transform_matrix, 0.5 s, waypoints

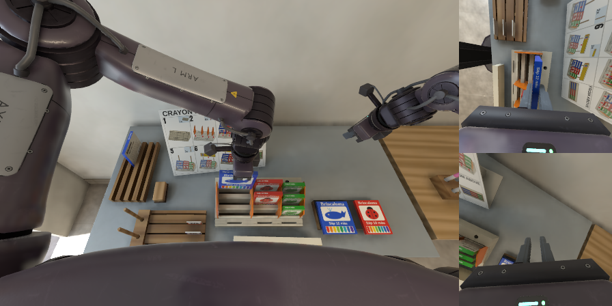R 511 -400 290, 39 0 -92, 52 -82 22, 18. L 386 -30 243, 0 8 -100, 100 0 0, 12. Base. Head 0 57. Camera 126 -5 773, 54 0 -84, 0 -100 0
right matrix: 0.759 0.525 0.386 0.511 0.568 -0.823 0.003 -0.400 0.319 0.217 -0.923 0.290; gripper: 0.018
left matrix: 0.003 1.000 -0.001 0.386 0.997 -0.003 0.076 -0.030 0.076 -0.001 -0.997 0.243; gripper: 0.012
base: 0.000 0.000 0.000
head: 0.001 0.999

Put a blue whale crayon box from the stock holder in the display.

right matrix: 0.759 0.525 0.385 0.511 0.568 -0.823 0.002 -0.399 0.319 0.217 -0.923 0.290
left matrix: 0.002 1.000 0.003 0.387 1.000 -0.002 0.004 -0.021 0.004 0.003 -1.000 0.191; gripper: 0.000
